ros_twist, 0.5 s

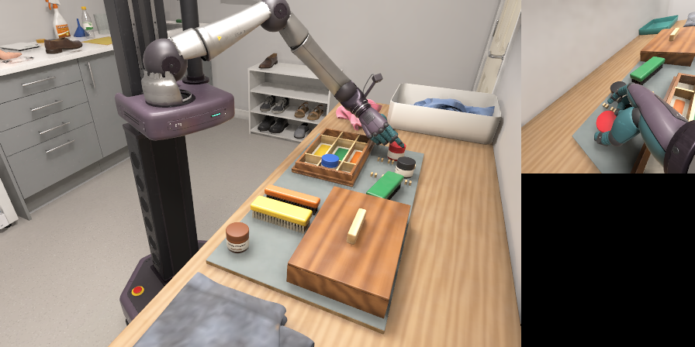R 456 587 882, 55 55 -63, 71 -71 0, 44, tips 15 6 124, 15 87 126, 6 43 74, -9 40 66, -21 39 59. Base. Camera 963 -409 1359, -66 55 -51, 64 77 0

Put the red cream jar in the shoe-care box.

twist: {linear: {x: 0.000, y: 0.001, z: -0.028}, angular: {x: 0.00, y: 0.00, z: 0.00}}
gripper: {position: 0.044}
thumb: {thumb_x: 0.000, thumb_y: 0.000, thumb_z: 0.000}
index: {index_x: 0.000, index_y: 0.000, index_z: 0.000}
middle: {middle_x: 0.000, middle_y: 0.000, middle_z: 0.000}
ring: {ring_x: 0.000, ring_y: 0.000, ring_z: 0.000}
little: {little_x: 0.000, little_y: 0.000, little_z: 0.000}
cmd_vel: {linear: {x: 0.000, y: 0.000}, angular: {z: 0.000}}
